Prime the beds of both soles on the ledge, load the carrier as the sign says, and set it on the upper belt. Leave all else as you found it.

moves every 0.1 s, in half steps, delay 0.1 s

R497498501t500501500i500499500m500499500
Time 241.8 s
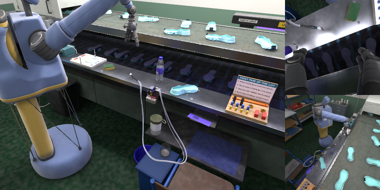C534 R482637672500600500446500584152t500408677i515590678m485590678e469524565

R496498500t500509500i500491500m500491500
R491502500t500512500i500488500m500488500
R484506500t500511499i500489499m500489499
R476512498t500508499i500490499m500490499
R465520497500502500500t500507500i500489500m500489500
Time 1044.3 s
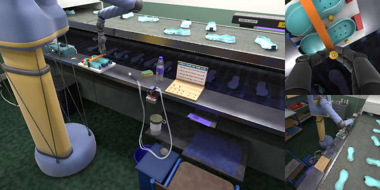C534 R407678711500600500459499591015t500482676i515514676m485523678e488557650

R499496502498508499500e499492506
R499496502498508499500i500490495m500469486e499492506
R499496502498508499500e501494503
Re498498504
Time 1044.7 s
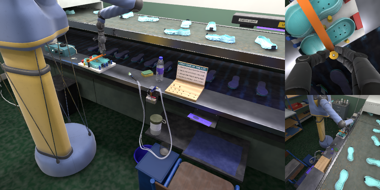C534 R408678711500600500463500593015t500482675i515514676m485523678e488556651

hold
hold
Rt500515494i500495498m500484494
Rt500499500i500499500m500499500
Rt500498500i500501500m500502500
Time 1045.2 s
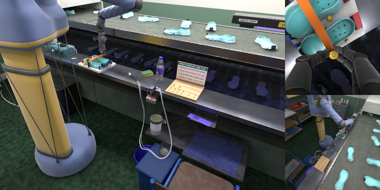C534 R408678711500600500464500593015t500482676i515515677m485524678e488556651

Rt500497500i500503500m500503500
Rt500497500i500504500m500504500
hold
Rm500501500
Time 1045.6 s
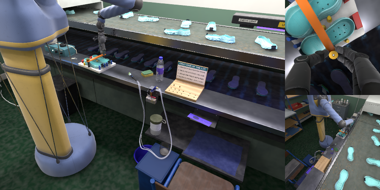C534 R408678711500600500465500594023t500477676i515519677m485527679e488556651

Rt500498500i500504500m500498500
R496496498t500498501i500505501
R496494498t500498501
R500492500500494500500i500503501
R504492505501484498500t500499500
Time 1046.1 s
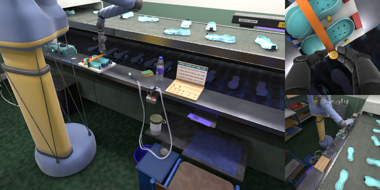C534 R408678711500600500465500594027t500475677i515524678m485526679e488555651

R504492505501460498500
R501496503500428500500e502478508
R500498500500406500500
R500498500501400498500
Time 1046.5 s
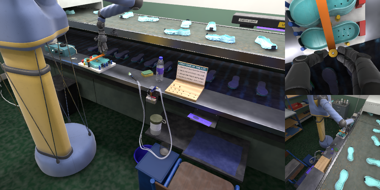C534 R409677712500600500432500573028t500474677i515524678m485525678e488553652

R498496499500422500500
R498496499500462500500
R498496499500490500500
hold
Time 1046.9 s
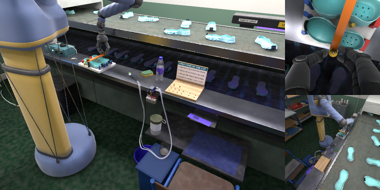C534 R409677712500600500407500537028t500474677i515524678m485525678e488549654

hold
R500500500
R499502502
R499502502
hold
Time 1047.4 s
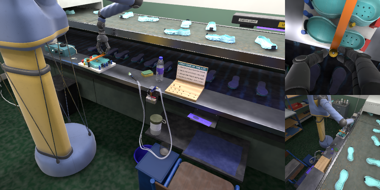C534 R409677713500600500407500537028t500474677i515524678m485525678e488550654

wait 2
Rt500505500i500495500m500494500
hold
Rt500505500i500495500m500494500
Rt500505500i500501500m500494500
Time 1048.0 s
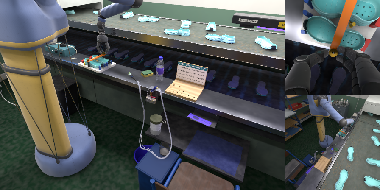C534 R409678713500600500407500537022t500477677i515523678m485522679e488550654

Rt500501500m500494500
Rm500494499
R496498498t500507497i500494498m500495498
Rt500518493i500485495m500488495
Rt500521492i500484495m500486494
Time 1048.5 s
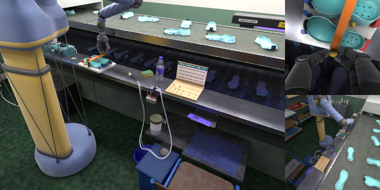C534 R409678713500600500407500537017t500479677i515522678m485516678e488550654

Rt500522490i500483494m500485493
R496496498500502500500t500524489i500480493m500483493
R495496497500508500500t500527487i500477491m500480491
R495496497500514500500t500529485i500475490m500478490
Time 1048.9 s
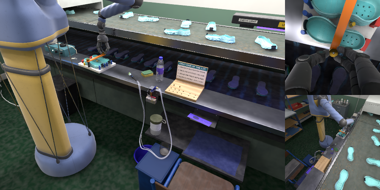C534 R409678713500600500408500538015t500481676i515522678m485515678e488550654

R495496497500520500500t500531484m500477489
R495496497500522500500e501500498
R495496497500524500500
R495496497500522500500
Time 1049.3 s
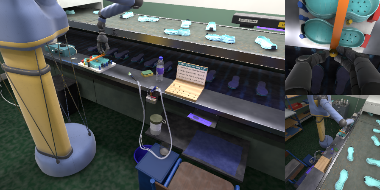C534 R409678713500600500414500550014t500481676i515520678m485516678e488551653

R494496499500516500500
R498498499500496500500
hold
hold
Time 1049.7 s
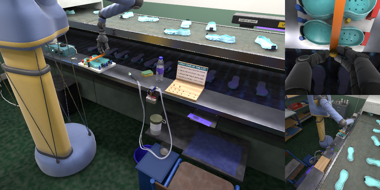C534 R409678712499600500415499553014t500481676i515520678m485516678e489551652

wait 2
Rt500522490i500483494m500482493
Rt500507497i500495498m500495498
Rt500499500i500501500m500501500
Rt500498500i500502500m500502500
Rt500497500i500503500m500503500
Rt500496500i500504500m500505500
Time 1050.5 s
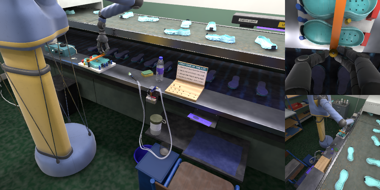C534 R409678713499600500415499553019t500479677i515523678m485518678e489551653

Rt500487500i500513500m500516500
Rt500489500i500510500m500513500
Ri500505500
hold
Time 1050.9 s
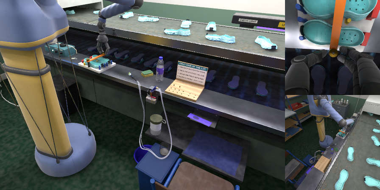C534 R409678713499600500416499554040t500468677i515533678m485530678e488551653

R496494498
R495484497
R491474491500502500500
R478472470501504498500
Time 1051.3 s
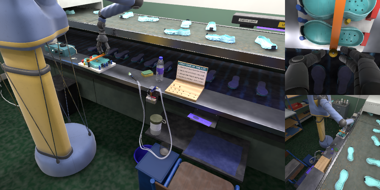C534 R409677712499600500416499554044t500466677i515533678m485533678e489550653

R459476446501506498500
R446486428498508499500e497508501
R443496424498508499500e491506509
R448504433498506499500e489488521
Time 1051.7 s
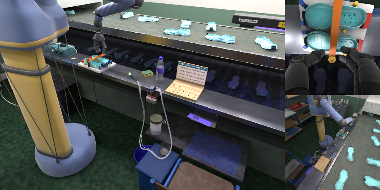C534 R402672703500600501418500557044t500466677i515533678m485533678e489550652

R459508450498506499500e489488521
R477512471e493500510
R491516488
R497508496
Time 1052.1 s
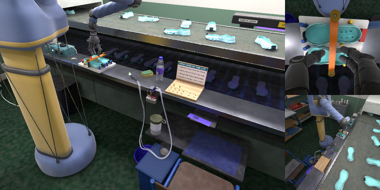C534 R393674692501600500420500561044t500466677i515533678m485533678e486549657

hold
R498496499
hold
hold
hold
